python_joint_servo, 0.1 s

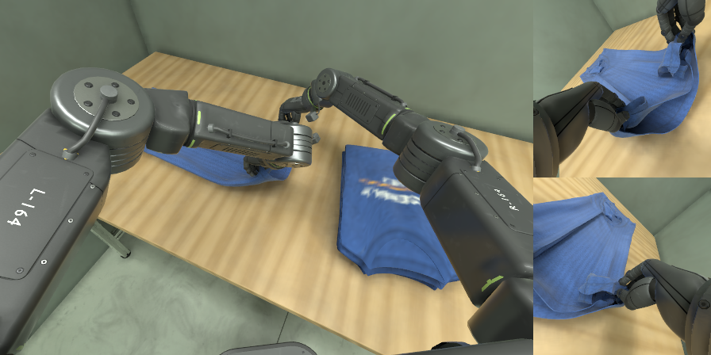R joints 74 20 -77 41 98 -49 -39, 703 -132 75, 4 3 -100, 66 75 5, 0, tips 13 44 99, 19 52 106, 3 45 104, -11 42 102, -23 43 91. L joints 96 -6 -121 78 67 -81 133, 551 -43 74, 8 -3 -100, -76 -65 -4, 0, tips 16 -42 100, 18 -52 106, 4 -45 104, -11 -43 102, -23 -44 92. Torso joints 711. Base. Head -6 52. Camera 130 -9 574, 62 -6 -79, -10 -99 0
right.servo_j([1.284, 0.350, -1.342, 0.710, 1.713, -0.858, -0.682])
right.gripper.move(0.000)
right.move_thumb(0.013, 0.044, 0.099)
right.move_index(0.019, 0.052, 0.106)
right.move_middle(0.003, 0.045, 0.104)
right.move_ring(-0.011, 0.042, 0.102)
right.move_little(-0.023, 0.043, 0.091)
left.servo_j([1.668, -0.099, -2.118, 1.364, 1.168, -1.412, 2.321])
left.gripper.move(0.000)
left.move_thumb(0.016, -0.042, 0.100)
left.move_index(0.018, -0.052, 0.106)
left.move_middle(0.004, -0.045, 0.104)
left.move_ring(-0.011, -0.043, 0.102)
left.move_little(-0.023, -0.044, 0.092)
torso.move(0.711)
base.move(0.000, 0.000, 0.000)
head.move(-0.100, 0.900)

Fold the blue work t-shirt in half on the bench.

right.servo_j([1.272, 0.363, -1.340, 0.723, 1.712, -0.851, -0.686])
right.move_thumb(0.019, 0.069, 0.080)
right.move_index(0.016, 0.024, 0.093)
right.move_middle(0.004, 0.036, 0.099)
right.move_ring(-0.011, 0.043, 0.102)
left.servo_j([1.660, -0.111, -2.127, 1.365, 1.154, -1.415, 2.334])
left.move_thumb(0.019, -0.070, 0.080)
left.move_index(0.016, -0.023, 0.092)
left.move_middle(0.004, -0.036, 0.099)
left.move_ring(-0.011, -0.042, 0.102)
left.move_little(-0.023, -0.043, 0.092)
head.move(-0.098, 0.900)
